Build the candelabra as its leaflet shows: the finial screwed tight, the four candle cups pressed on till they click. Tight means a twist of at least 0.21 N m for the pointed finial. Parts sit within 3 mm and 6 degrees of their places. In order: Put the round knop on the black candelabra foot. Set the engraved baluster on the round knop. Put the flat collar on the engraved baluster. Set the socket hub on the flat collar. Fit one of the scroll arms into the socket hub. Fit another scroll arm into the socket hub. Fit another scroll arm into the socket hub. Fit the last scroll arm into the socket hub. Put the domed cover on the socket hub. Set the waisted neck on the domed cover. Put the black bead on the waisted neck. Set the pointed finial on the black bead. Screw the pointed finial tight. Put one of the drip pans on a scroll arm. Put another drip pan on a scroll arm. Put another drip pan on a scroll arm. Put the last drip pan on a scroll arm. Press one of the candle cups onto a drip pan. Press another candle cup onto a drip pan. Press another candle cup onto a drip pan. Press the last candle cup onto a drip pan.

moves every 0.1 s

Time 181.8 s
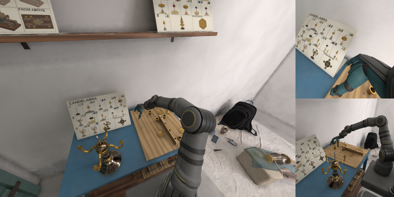C536 R481637387459589478452500588048t513498605i513580606m506537562e541567308

B500423499
B500422500
B500422500
B500423500
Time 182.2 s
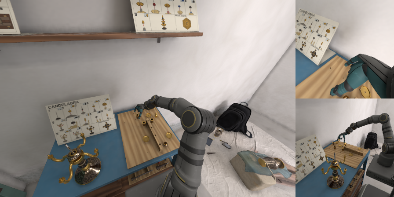C537 R483637384459589478453500588048t513498605i513580606m506537562e542567304

B500426500
B500429500
B499433500
B499438500
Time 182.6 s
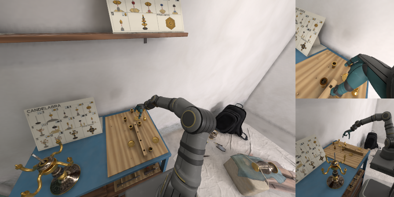C536 R481634389459589478453500588048t513498605i513580606m506537562e541564309

B500444500
B500450500
B500457500
B500465500
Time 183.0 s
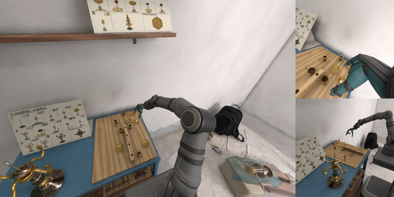C536 R482635387459589478452500588048t513498605i513580606m506537562e543566308

B500473500
B500482500
B500490500
hold
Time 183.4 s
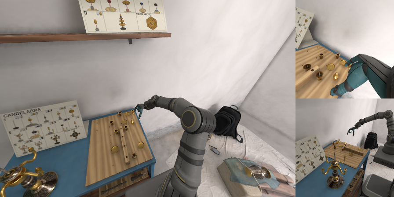C536 R480634384459589478452500588048t513498605i513580606m506537562e543564306

hold
hold
hold
R500501503500501500500
R496509516500508500500
